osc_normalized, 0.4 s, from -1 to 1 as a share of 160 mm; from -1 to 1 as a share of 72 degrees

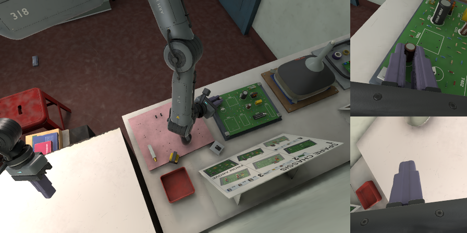R 358 -274 274, 59 -6 -80, -56 -75 -36, 0. L 309 430 53, -9 89 -44, 100 9 -2, 14. Base. Camera 644 -26 970, -37 24 -90, 56 83 0

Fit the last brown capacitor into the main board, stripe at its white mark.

[0.000, 0.000, 0.000, 0.000, 0.000, 0.000, 0.99, -0.003, -0.001, 0.026, 0.000, 0.000, 0.000, 0.99, 0.000, 0.000, 0.000]
